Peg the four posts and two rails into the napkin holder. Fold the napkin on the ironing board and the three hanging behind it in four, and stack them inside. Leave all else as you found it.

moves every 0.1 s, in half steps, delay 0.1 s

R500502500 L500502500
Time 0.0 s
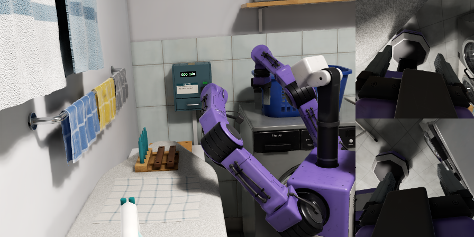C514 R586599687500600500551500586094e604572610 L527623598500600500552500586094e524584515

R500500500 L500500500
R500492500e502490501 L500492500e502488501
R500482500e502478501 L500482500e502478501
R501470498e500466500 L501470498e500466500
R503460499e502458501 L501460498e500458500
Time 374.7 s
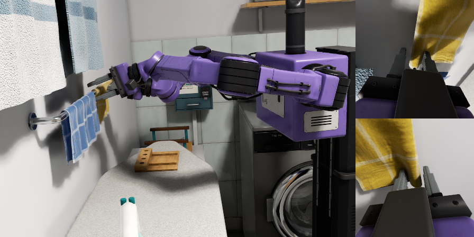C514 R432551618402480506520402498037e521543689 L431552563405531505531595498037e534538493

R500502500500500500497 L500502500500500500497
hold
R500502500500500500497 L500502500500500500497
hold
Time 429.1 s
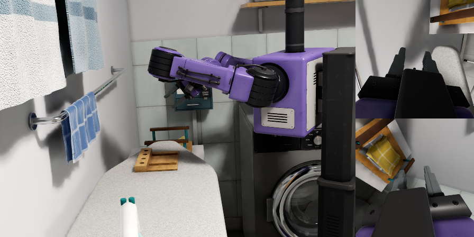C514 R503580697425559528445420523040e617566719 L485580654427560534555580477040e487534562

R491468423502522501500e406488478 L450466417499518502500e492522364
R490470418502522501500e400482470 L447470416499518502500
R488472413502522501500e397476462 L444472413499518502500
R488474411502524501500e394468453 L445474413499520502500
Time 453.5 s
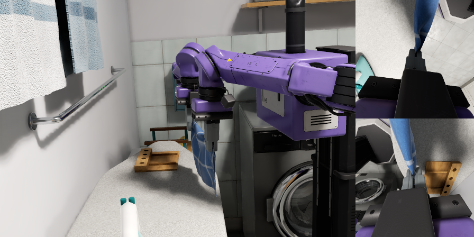C514 R506585558495600499402495481006e506553640 L517585504495600499598505519002e585542453

R503500499
hold
L500504500
hold
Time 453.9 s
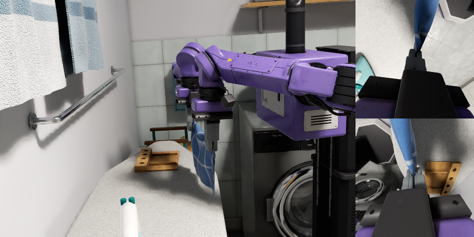C514 R506585558495600499402495481006e506553640 L517585504495600499598505519002e585542453

hold
hold
hold
hold
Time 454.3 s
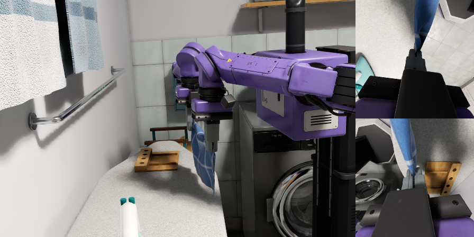C514 R506585558495600499402495481006e506552639 L517585504495600499598505519002e585542453

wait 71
R501508503501500498500 L500506500
R499512502 L500512500
R500520500501500496500 L500518500501500496500
R498524499501500496500 L497524501502500494500
R494528498500500494500 L492528499501500492500
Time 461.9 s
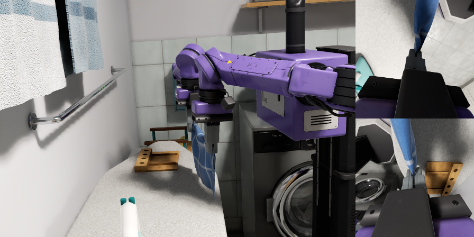C514 R506586558496600499402496481006e506553640 L517587504495600499598505519002e585542453

R488530498501500492500e501522498 L488530498501500492500
R475530498501500490500e501524490 L476530496502500488500
R466530495502500488500e503526486 L466530495503500486500e456496512
R460530493502500488500e504522482 L458530492503500486500e450496515
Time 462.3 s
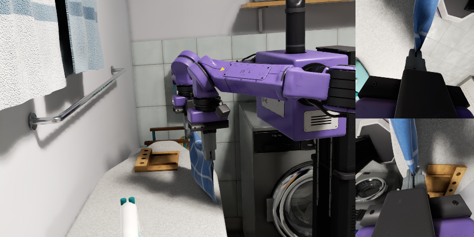C514 R505591558500600500402500481006e506557639 L515591503500600500598500519002e582542454

R458532492501500490500e504522482 L458532492503500486500
R460532494503500492500 L460532493502500488500
R462532493503500492500 L462532493502500488500
R462532493500500494500 L462530493502500488500
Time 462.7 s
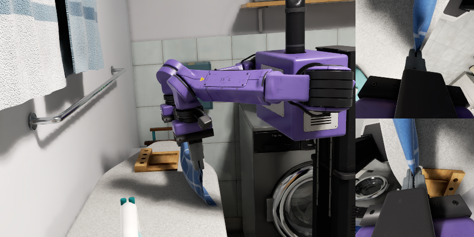C514 R496597556508600502402508481006e507562636 L507597502511599502598489519002e573541457

R462532493500500494500 L462530493502500488500
R462532493500500494500 L462530493501500490500
R462532493502500494500e509518474 L462532493501500490500
R462532493502500494500 L464532494503500491500
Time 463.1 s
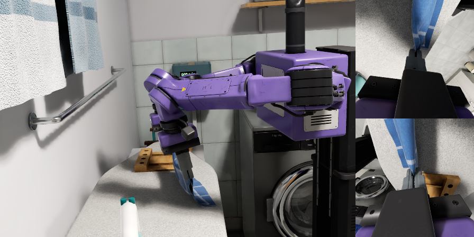C514 R490602555512599502403512481006e508564632 L501601501518598503597482518002e564541461

R464534494500500494500 L464534494503500491500
R462532493500500494500 L464534494501500492500
R464534494500500494500 L464534494501500492500
R464534494502502494500 L466534495501500492500
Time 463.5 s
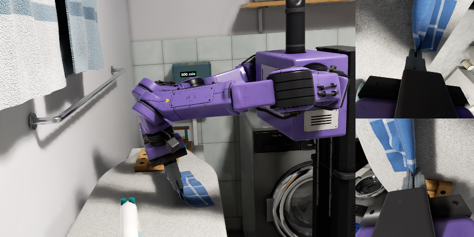C514 R483607554517599503403517481006e510567626 L494607499524597505595475518002e556543465

R466534495502502494500 L467534493501500492500e463520527
R468532493500500494500 L468534493501500492500e465522528
R470530494499500496500 L470532494503500492500
R476526496499500496500 L476526496502500494500
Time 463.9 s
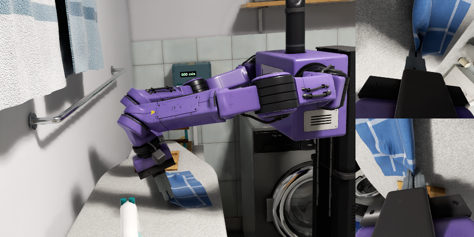C514 R476614552522598504404522482006e513567618 L487614498531595505593469518002e549546470

R482520496501500498500 L482520498
R490512499
R496506499 L496506501500500500500
hold
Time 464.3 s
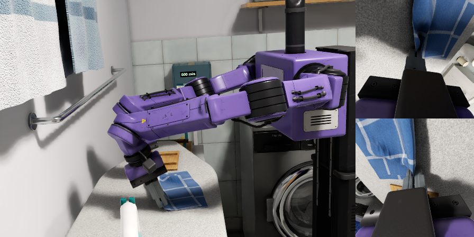C514 R473618552524597505405524482006e515566612 L483618497533594506592466517002e544548474

hold
L500502500
hold
hold
hold
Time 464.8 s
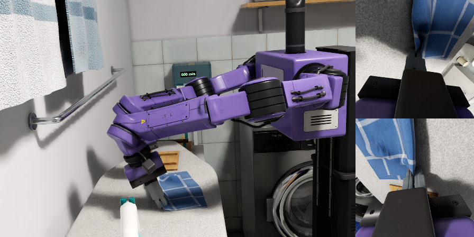C514 R472618552524597505405524482006e515566612 L483618497534594506592466517002e544549475

hold
hold
hold
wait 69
R500500500500500500514 L498498499500500500519
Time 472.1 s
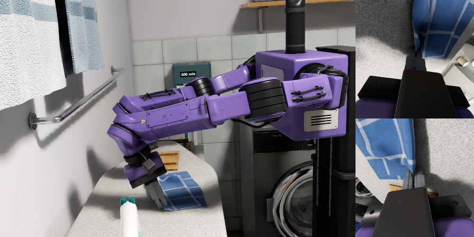C514 R472618552524597505405524482006e515566612 L483618497533594506592466517002e544549474

R498496499500500500529 L498496499500500500534
R498494499 L496494499
R498494499500500500516 L496494499500500500515
R498494499 L496494499
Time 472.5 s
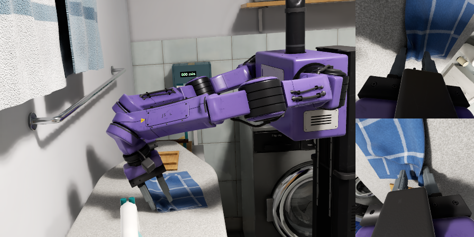C514 R472617552524597505405524482035e515565611 L482617497534594507592466517036e544548475

R496494499500500500515 L496494501500500500515
R496494499 L496494501
R498492499 L496492499
R499484502 L498484499
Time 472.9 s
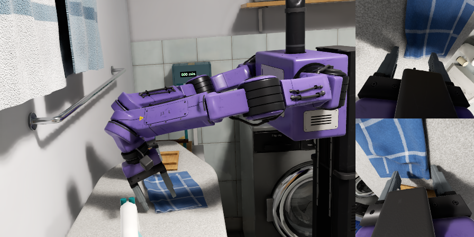C514 R472615551524597505405524482066e516564610 L482615497534594507592466517066e543548475

R501476503500500500514 L502474501500500500514
R506466502 L508466503
R512462502 L512462502
R514460503 L514460503
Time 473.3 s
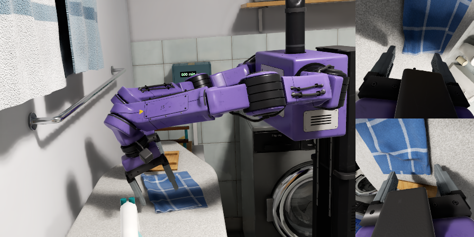C514 R472610551524597505405524482080e515562611 L482610497533594506592466517080e544545475

R514460503 L514458503e514480490
R514458503 L514458503e514482490
R513460505 L512460502
R509474503 L509474503
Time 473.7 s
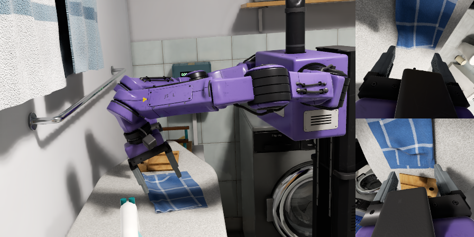C514 R475602552523597505405524482080e513560615 L485602497533594506592466517080e547542473

hold
hold
hold
hold
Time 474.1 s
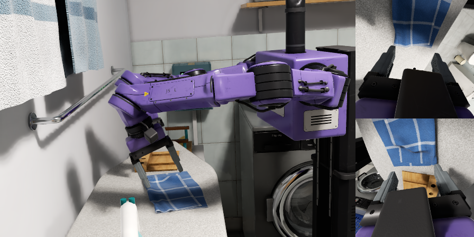C514 R475600552524597505405524482080e512558617 L485600498533594506592466517080e548540473

R525512502 L496502505501512503500
R547522506 L493500508502524507500
R564532510 L491500514503534510500
R566532510e488536547 L489498513503534510500
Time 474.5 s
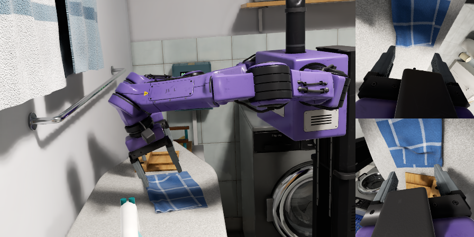C514 R480602553523597505405524482080e511560620 L484600499532595504594468508080e547540473

R567532508 L489498513504534508500
R565532508 L489498513504534508500
R565532508 L489500513504536508500
R563530509 L489500513505536510500
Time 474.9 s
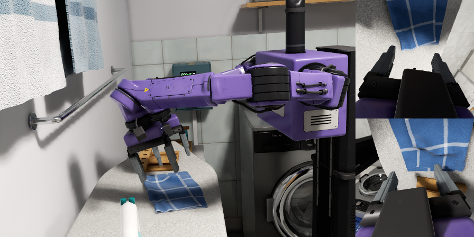C514 R492607554523597504404523482080e509567629 L482599501527596500595473487080e547541473

R546530508e502522518 L489500513505534510500e500512500
R524528504 L489500513505534510500e499512497
R508528501 L489500513504534508500e498512499
R503528499 L489500513504534508500
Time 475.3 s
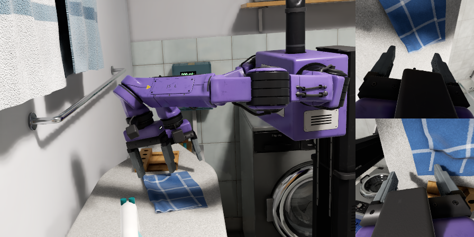C514 R500612555523597505405524482080e509571633 L481598503522598498592479467080e546542473

R502524501 L490502518504534506500
R502520501 L491502520506534506500
R502514501 L492504523507532505500
R501514503 L490504522508532503500
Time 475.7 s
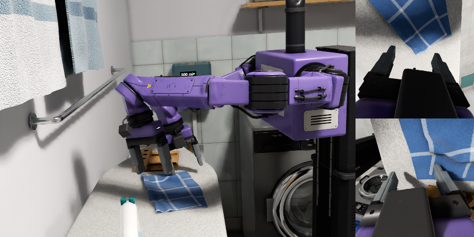C514 R500616555524597505405524482080e510573633 L479598507517599497582484445080e546544473

R502510505 L490506522506532502500
R506506508 L490506524506534502500
R506506513 L491506525506534502500
R508506513 L491504525508532503500e491516507
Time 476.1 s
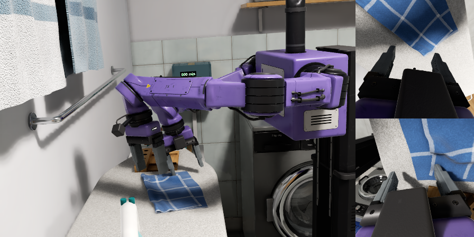C514 R501617556523597504404523482080e510574634 L477599511515599497569488428080e544546475

R508506513 L491504525508532503500
R510506514 L492506523508532503500
R509506516 L490506522506534502500
R509506516 L492506523506532502500
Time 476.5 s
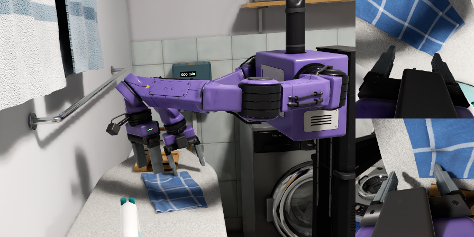C514 R502617558523597504404523482080e509574637 L475600515513599499552492415080e543548476

R507506515 L494504517504522501500
R508504513e500504511
R507492509e499498508
R504478506
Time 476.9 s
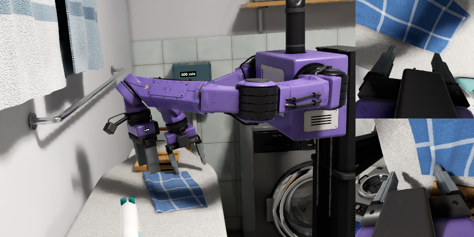C514 R503617561523597504404523482080e509575640 L474600518512599499541494409080e541549478

R501466503
R501466503
R502476501
hold
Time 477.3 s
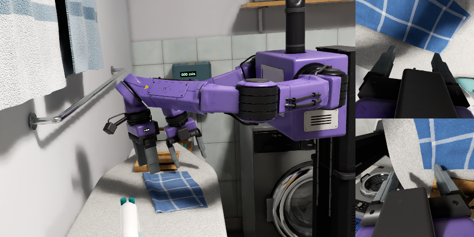C514 R504612561523597504405524482080e508571640 L474600518512599499542494409080e541549478

hold
hold
R501498492499512502500
R503496486496526505500e499500502
R503492480495536507500e501502504
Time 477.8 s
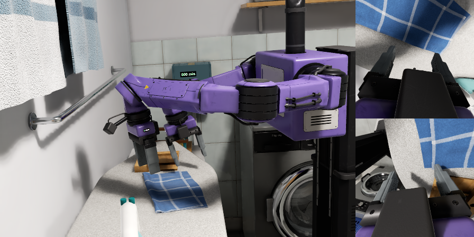C514 R504610561523597504404524484080e508570640 L474600518512599499542494409080e541549478

R503492480495536507500
R503492480495536507500 L500506506502504501500
R503492478495536507500 L499508510502508501500
R501492479495536507500 L499510515503510499500
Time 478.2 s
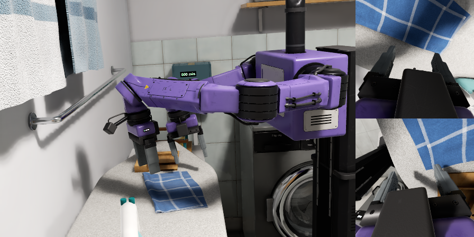C514 R504608557519598497402519505080e508570641 L474600518512599500541495409080e541549478

R501492479495536507500e498492499 L499510515503510499500
R501492479495536507500e499494497 L499512515504510499500
R503492480495536507500e499494497 L497512514504510499500
R503492480495536507500 L498512512504510499500
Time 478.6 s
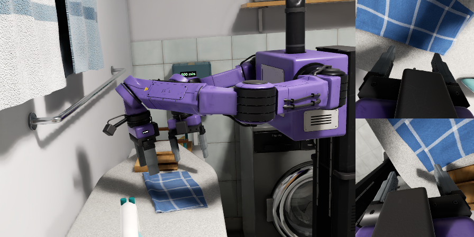C514 R504607553513599490405515527080e508568641 L474602520512599501535496406080e540551479

R501492479495536507500 L500512513503512499500
R500498477497538508500 L499512515503512499500
R499504472499538508500e500490481 L499510515503512499500
R498510470499538508500 L499510515504510501500
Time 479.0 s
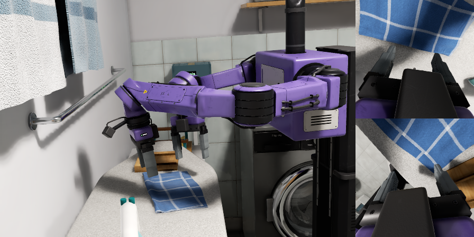C514 R505605550507599486412513546080e507566640 L474603522513599502529498404080e539552480

R497510467500538506500 L500510513504510501500
R497510467502538507500 L499512508
R497510467502538507500 L501512504e495510502
R498510470501538509500 L499514502e499512502
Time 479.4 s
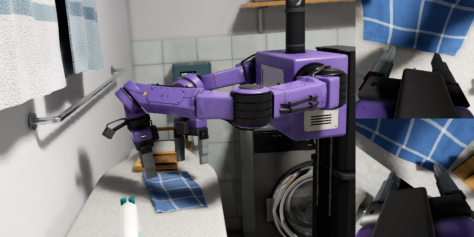C514 R504607544498599486427508568080e507564635 L473605525513599503522500403080e539553481

R496508469501538509500 L500514500
R498508470502538507500e507482460 L500512500
R498508470502538507500e509484461 L500512500
R498510470502538507500e511486462 L500512500
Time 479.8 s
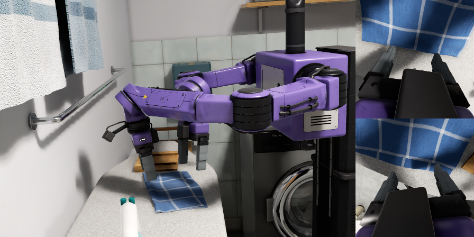C514 R504608538490599488443504582080e508560628 L473607525513599503522500403080e539555481

R498510470501538509500e513486456 L500512500
R498510470501538509500 L500514500
R497508472499536508500 L500512500
R498506480501526504500 L500508500
